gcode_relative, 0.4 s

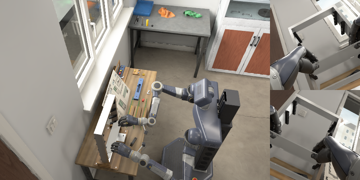R 610 137 213, 83 26 -49, 51 1 86, 0, tips 15 39 125, 20 53 125, 4 53 125, -14 52 122, -28 53 110. L 610 308 214, 83 -27 -49, -50 1 -86, 0, tips 16 -39 124, 22 -52 126, 5 -52 125, -12 -51 122, -27 -52 110. Base. Camera 309 996 1617, 14 -65 -74, -98 -20 -1

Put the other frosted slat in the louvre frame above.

T1 G91 G1 X25.6 Y-0.4 Z-21.4
T2 G91 G1 X24.9 Y0.0 Z-21.5
T2 M100 (ring) -0.3 1.0 -1.0
